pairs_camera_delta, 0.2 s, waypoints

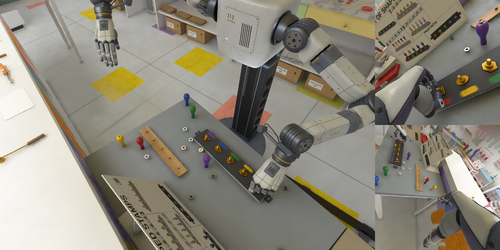R -300 -295 943, 5 63 77, 7 77 -64, 96, tips 15 -12 123, 21 106 124, 4 106 125, -13 107 122, -28 104 102. L 247 213 782, 5 63 77, 73 -55 41, 4, tips 17 -33 106, 18 -59 108, 6 -45 65, -10 -43 57, -21 -41 52. Base. Camera 1638, -5 -63 -77

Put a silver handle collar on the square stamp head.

R: position x=+0 y=+0 z=+0 ring ring_x=+0 ring_y=+0 ring_z=+0 | L: position x=+0 y=+0 z=+0 rotation rx=+0.1 ry=+0.3 rz=+0.1 grip=+11 thumb thumb_x=-1 thumb_y=+9 thumb_z=-1 index index_x=-1 index_y=-10 index_z=-1 middle middle_x=+0 middle_y=+1 middle_z=+2 ring ring_x=+0 ring_y=+0 ring_z=+2 little little_x=+0 little_y=+1 little_z=+2 | base forward=+0 left=+0 turn_left=+0.0
